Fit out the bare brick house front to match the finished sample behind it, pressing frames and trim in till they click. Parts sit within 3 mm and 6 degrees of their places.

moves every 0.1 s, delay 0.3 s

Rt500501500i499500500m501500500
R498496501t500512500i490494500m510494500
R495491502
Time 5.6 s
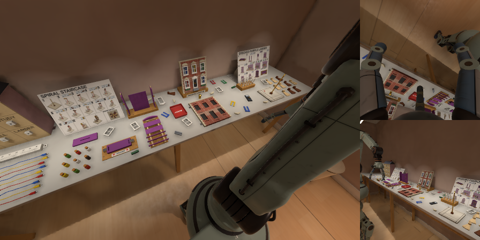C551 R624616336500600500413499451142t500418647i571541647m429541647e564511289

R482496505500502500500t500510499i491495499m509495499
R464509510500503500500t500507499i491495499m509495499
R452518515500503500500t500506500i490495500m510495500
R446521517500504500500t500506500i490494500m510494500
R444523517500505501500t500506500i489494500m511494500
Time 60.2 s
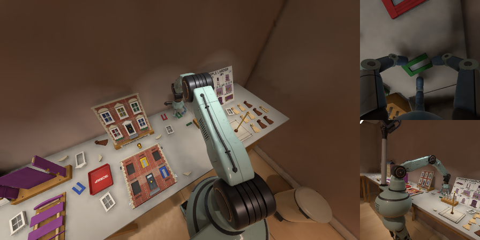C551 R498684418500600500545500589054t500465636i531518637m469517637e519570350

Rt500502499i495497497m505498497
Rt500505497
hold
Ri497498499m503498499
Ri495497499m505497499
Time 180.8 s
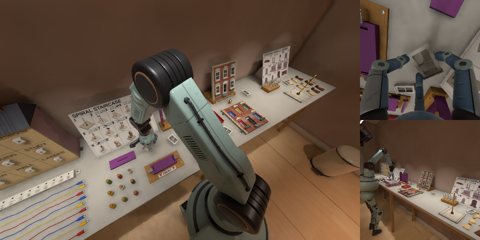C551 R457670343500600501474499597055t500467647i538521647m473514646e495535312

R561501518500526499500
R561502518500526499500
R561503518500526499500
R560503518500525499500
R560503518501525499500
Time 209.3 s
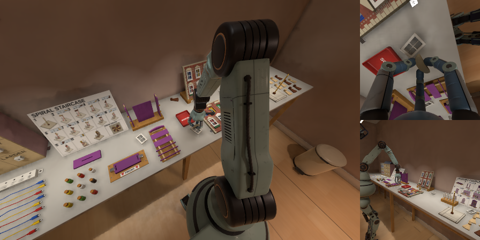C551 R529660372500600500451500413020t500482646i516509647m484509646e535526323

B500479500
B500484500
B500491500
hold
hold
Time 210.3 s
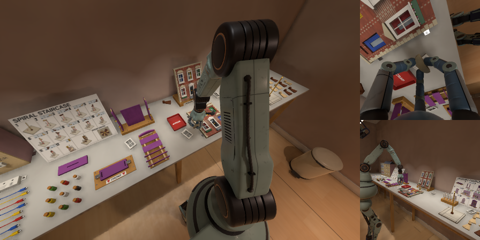C551 R529660372500600500451500413020t500482646i516508647m484509646e535526323

R500501527
R501508542
R501512551
R500513554
R500514555i492494496m504500498
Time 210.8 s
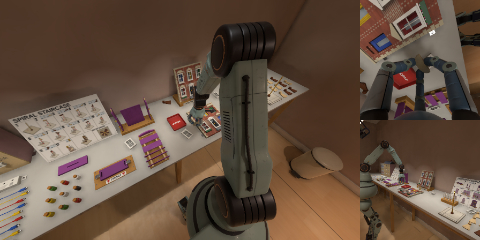C551 R529660379500600500451500413020t500482646i516508647m484509646e535529326

R500514555
R501515550502500500500
R501516543
R500516525
R500515509
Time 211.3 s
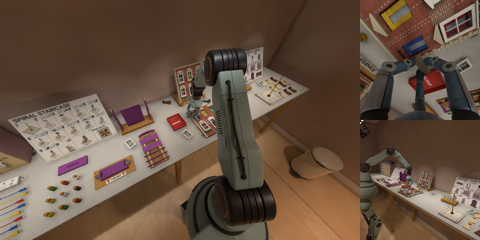C551 R529667408500600499451499413020t500482646i516509647m484509646e535548343

R500509501
hold
hold
hold
R499502500499502499500
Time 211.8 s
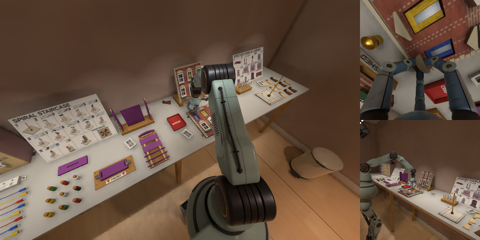C551 R529675420500600500451500413020t500482646i516509647m484509646e535561350

R498504500498503498500
R498506501498503498500m503501499
R499506501499503498500
R499504500
R499503500500501500500
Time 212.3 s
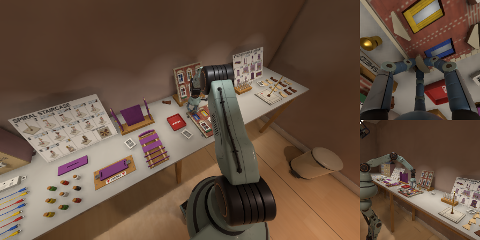C551 R529675420501600499449500414020t500482646i516509647m484509646e535562350

R500503500
hold
hold
R500501500t500503499i494495497m503501500
R500502500t500501500i498498499m501500500
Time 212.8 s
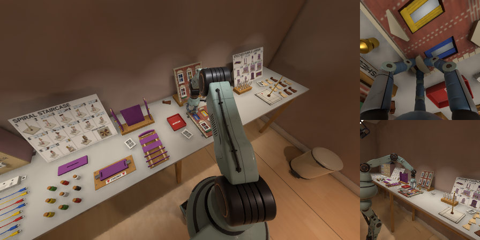C551 R528678420503600498446500416020t500482646i516509647m484509646e534564351

R500501500t500499500i501501500m499501500
R500500500t500497500i503502500m497502500
R500498500t500495500i504502500m495503500
R500495500t500481500i516509500m483510501
R497487498t500472500i524514499m474515500
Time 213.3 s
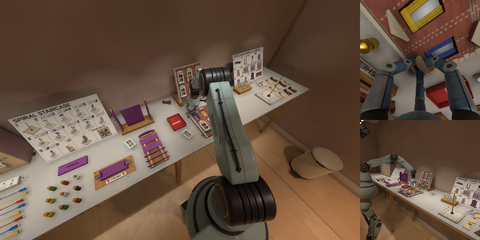C551 R528678420503600498446500416022t500482646i517510647m483510646e534564351

R492482494t500474500i523513500m478513500
R476484485500501500500t500485500
R459489475500502500500m495503500
R451494469500502500500
R450497468500502501500
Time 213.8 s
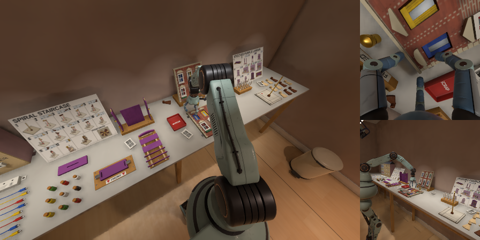C551 R525672418503600499446500416078t500452647i540523647m459524646e533560349

R449498467499503501500
R448497467499503501500
R448497467500502501500
R449498467500502501500
R448498467500502501500
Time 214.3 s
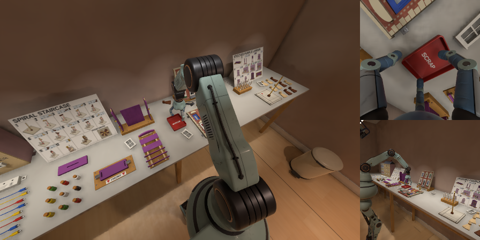C551 R498669401502600499442500419085t500449647i544525647m456526646e520550341

R448497468500502501500
R449497468499503500500
R449497467499503501500
R449498467500502501500
R448498467500502501500
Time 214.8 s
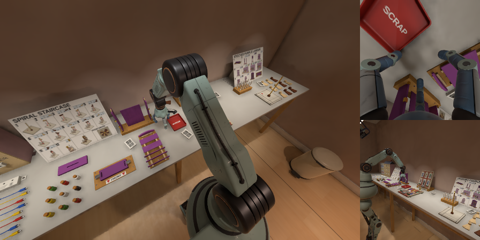C551 R470668383502600500439501421085t500449647i544525647m456526646e505546331

R448498468500502501500
R448497468500502501500
R450497468500503501500
R450498467
R453502469500502501500
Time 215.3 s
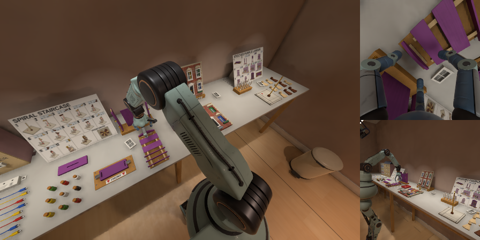C551 R441666365501600500435501424085t500449647i544525647m456526646e491547321

R457506473500502501500
R473512484
R489514493
R497509499
R500503500
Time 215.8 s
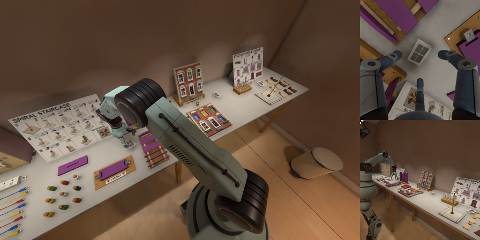C551 R416668349501600501432501427085t500449647i544525647m456526646e477554312

hold
hold
R501507500
R502515500
R502520499499500500500
R502521499
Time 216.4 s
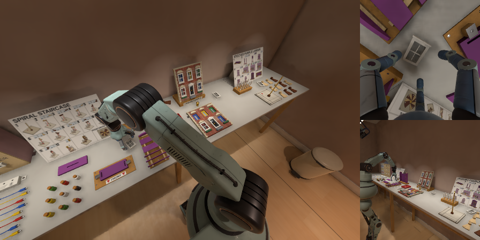C551 R414671348500600500432500427085t500449647i544525647m456526646e475557312

R501516500
R501510500
R500504500
R500501500
hold
